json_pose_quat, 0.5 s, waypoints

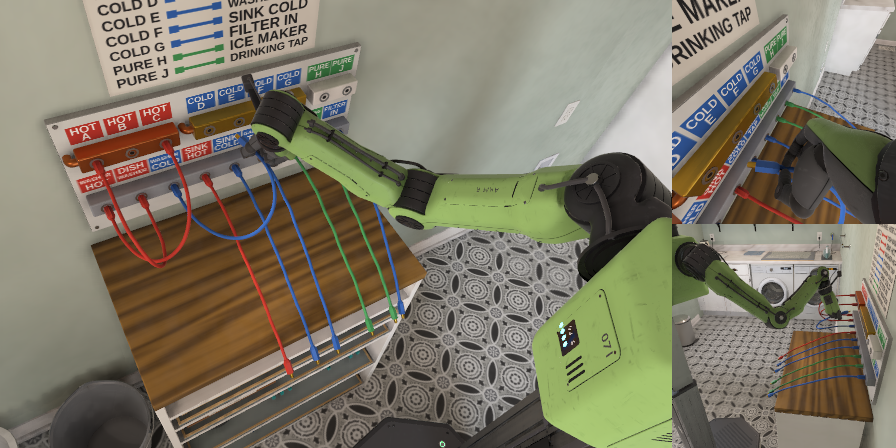R 569 -448 1156, 60 -8 -79, -65 -62 -43, 0, tips 17 37 106, 19 53 108, 7 45 62, -10 43 56. Base. Camera 448 250 1904, -6 -60 -80, -99 -7 13
{"arm": {"position": [0.569, -0.448, 1.156], "rotation": [0.103, -0.848, 0.422, -0.304], "gripper": 0.000, "thumb": [0.017, 0.037, 0.106], "index": [0.019, 0.053, 0.108], "middle": [0.007, 0.045, 0.062], "ring": [-0.010, 0.043, 0.056]}, "base": [0.000, 0.000, 0.000]}

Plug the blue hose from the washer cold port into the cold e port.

{"arm": {"position": [0.586, -0.501, 1.143], "rotation": [0.096, -0.789, 0.556, -0.242], "thumb": [0.022, 0.061, 0.089], "index": [0.025, 0.030, 0.089]}}
